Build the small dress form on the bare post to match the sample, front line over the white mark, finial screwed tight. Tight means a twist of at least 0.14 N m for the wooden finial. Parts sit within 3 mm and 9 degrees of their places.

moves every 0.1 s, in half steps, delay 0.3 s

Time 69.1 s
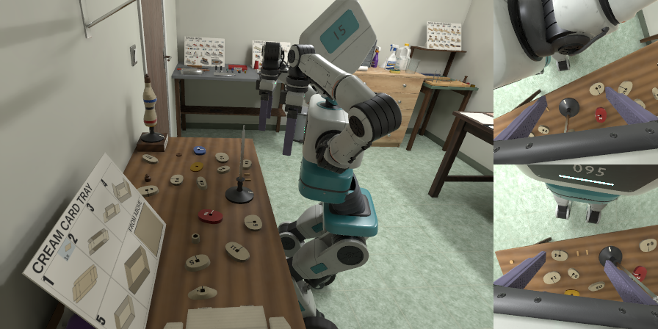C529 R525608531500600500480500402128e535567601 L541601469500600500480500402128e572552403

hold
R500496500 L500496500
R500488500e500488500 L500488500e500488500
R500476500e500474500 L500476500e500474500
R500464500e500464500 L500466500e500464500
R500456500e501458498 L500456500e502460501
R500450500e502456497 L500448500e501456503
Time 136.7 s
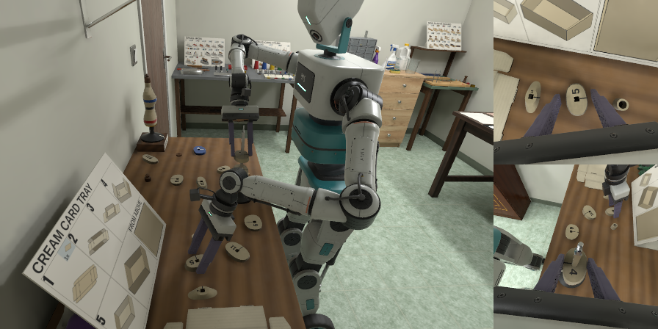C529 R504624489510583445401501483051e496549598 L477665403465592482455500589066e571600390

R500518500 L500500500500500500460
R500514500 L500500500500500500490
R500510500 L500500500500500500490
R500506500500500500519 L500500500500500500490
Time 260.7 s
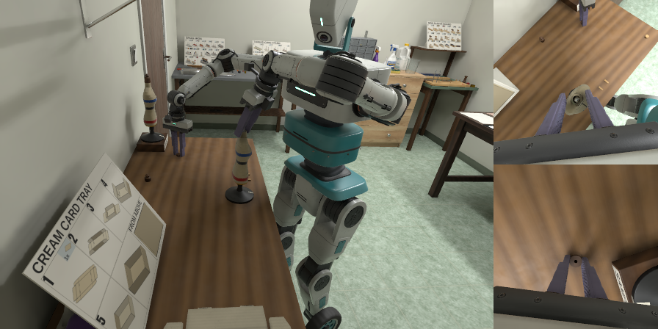C529 R431667565500600499408501539026e482565609 L503603491468592522557500582042e552534407

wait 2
R501474498 L505474499
R505444496500502500500 L511448493
R523424485500504500500 L519426483
R540422475501504498500 L526420471
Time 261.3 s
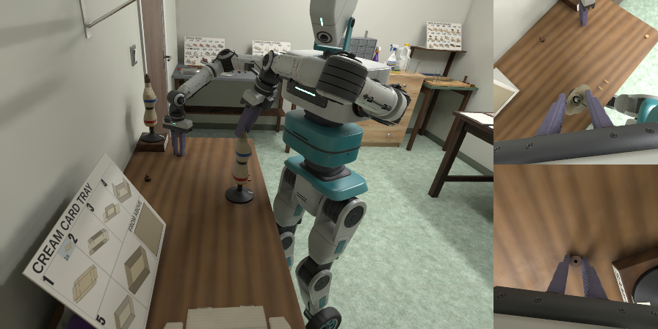C529 R432666565500600499408501539026e482565609 L503602491468592522557500582042e552534407

R555426465501504498500 L536438451
R566434460501504498500 L543464430
R571442454501504498500 L549480417
R572446452501504498500 L549488413e591520445
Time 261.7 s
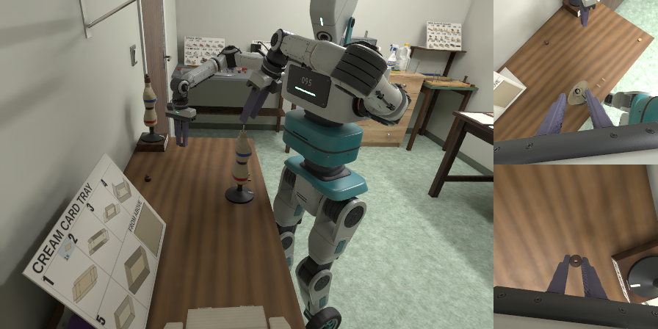C529 R436652562500600499409500541026e486562614 L507588488468592522557500582042e558529404

R574448453499504497500 L549492413
R575448452499506497500 L548492415
R575446452 L546494423
R575446452501504498500e483480481 L538494432
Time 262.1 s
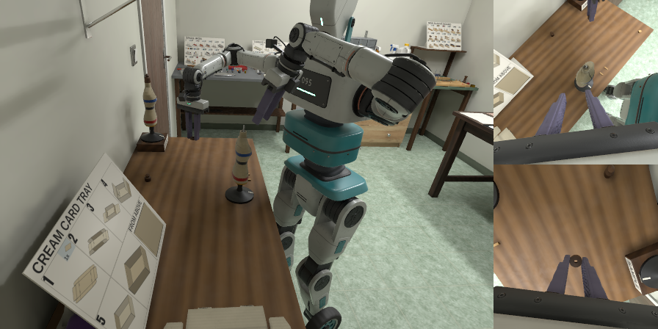C529 R453637551499600500410500544026e489560617 L518582468468592522557500582042e576532391

R574448453e479476476 L529496447
R574448453499504497500e476476470 L521498464
R572448452499504497500e472472460 L511498481
R574448453501504498500
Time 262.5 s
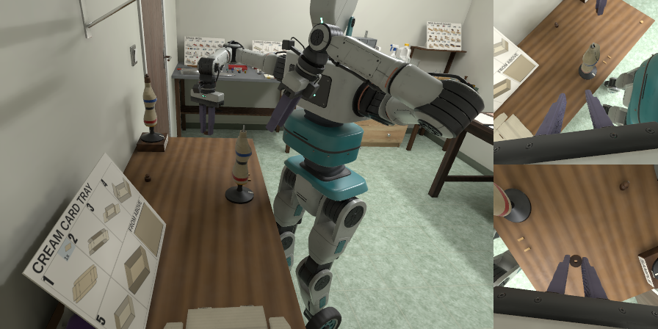C529 R469625540499600500412499548026e486557614 L527580452468592523557500582042e595539384

R575448452499504497500 L498500499
R573448451499504497500
R573446451499504497500
R575446452
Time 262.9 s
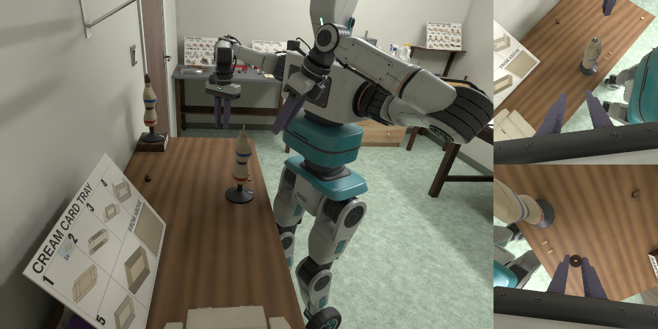C529 R485614530499600500414500550026e480551606 L529580449468592522557500582042e601541383

R573448451498504499500
R572448449e494436420
R564452452499504497500
R553460454499506497500
